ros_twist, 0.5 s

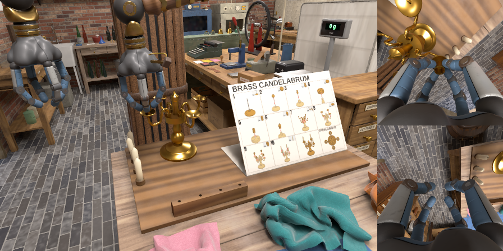R 487 -435 284, 0 0 -100, 81 58 0, 40, tips 0 -30 179, 30 0 179, 0 30 179, -30 0 179. L 536 -155 237, -1 4 -100, 99 -12 -2, 22, tips 0 21 178, 22 -6 179, -5 -21 178, -19 5 178. Base. Camera 1278 -249 515, -86 27 -44, 32 95 -4

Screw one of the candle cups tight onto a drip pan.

right_twist: {linear: {x: 0.000, y: 0.000, z: 0.000}, angular: {x: 0.00, y: 0.00, z: 0.00}}
right_gripper: {position: 0.040}
right_thumb: {thumb_x: 0.000, thumb_y: 0.000, thumb_z: 0.000}
right_index: {index_x: 0.000, index_y: 0.000, index_z: 0.000}
right_middle: {middle_x: 0.000, middle_y: 0.000, middle_z: 0.000}
right_ring: {ring_x: 0.000, ring_y: 0.000, ring_z: 0.000}
left_twist: {linear: {x: 0.001, y: 0.000, z: 0.000}, angular: {x: 0.00, y: 0.00, z: 0.00}}
left_gripper: {position: 0.030}
left_thumb: {thumb_x: 0.000, thumb_y: 0.008, thumb_z: 0.001}
left_index: {index_x: 0.009, index_y: 0.002, index_z: 0.000}
left_middle: {middle_x: 0.000, middle_y: -0.010, middle_z: 0.001}
left_ring: {ring_x: -0.011, ring_y: -0.001, ring_z: 0.001}
cmd_vel: {linear: {x: 0.000, y: 0.000}, angular: {z: 0.000}}
